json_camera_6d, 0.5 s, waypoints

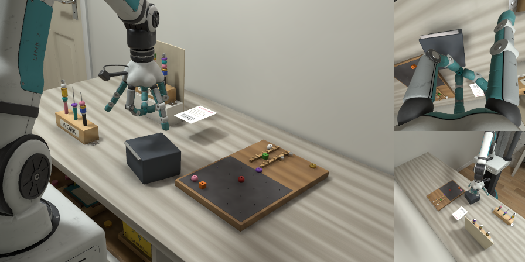R -139 -47 1114, -3 89 46, 52 -38 76, 11, tips 0 -13 131, 98 -32 141, 8 11 131, -8 11 131, -89 -29 145. Base. Camera 622, 3 -89 -46
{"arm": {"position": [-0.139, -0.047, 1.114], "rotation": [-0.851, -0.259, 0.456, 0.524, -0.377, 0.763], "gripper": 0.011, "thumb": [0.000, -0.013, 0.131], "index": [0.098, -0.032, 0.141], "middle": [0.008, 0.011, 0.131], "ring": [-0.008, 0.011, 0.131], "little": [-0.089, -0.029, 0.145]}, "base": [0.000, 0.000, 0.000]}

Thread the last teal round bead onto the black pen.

{"arm": {"position": [-0.268, -0.096, 1.167], "rotation": [-0.757, -0.322, 0.568, 0.652, -0.323, 0.686], "gripper": 0.000, "thumb": [0.000, -0.009, 0.128], "index": [0.100, -0.033, 0.140], "middle": [0.006, 0.008, 0.129], "ring": [-0.005, 0.007, 0.128], "little": [-0.089, -0.029, 0.145]}, "base": [0.000, 0.000, 0.000]}
